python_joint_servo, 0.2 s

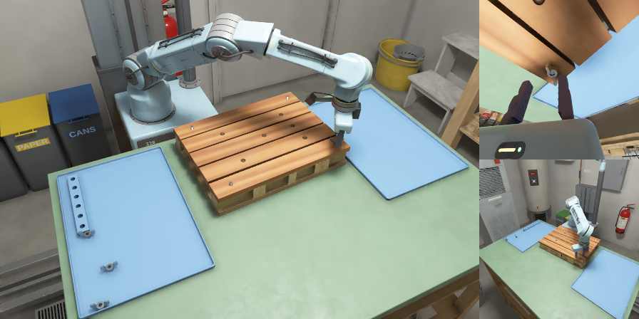R joints -27 54 30 54 -51 91 -31, 574 422 115, -1 1 -100, -83 56 1, 44. Torso joints 487. Base. Camera 1234 -186 821, -66 30 -69, 41 91 0
arm.servo_j([-0.474, 0.949, 0.523, 0.948, -0.895, 1.593, -0.544])
arm.gripper.move(0.044)
torso.move(0.487)
base.move(0.000, 0.000, 0.000)

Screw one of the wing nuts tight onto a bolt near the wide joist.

arm.servo_j([-0.474, 0.949, 0.524, 0.948, -0.896, 1.594, -0.552])
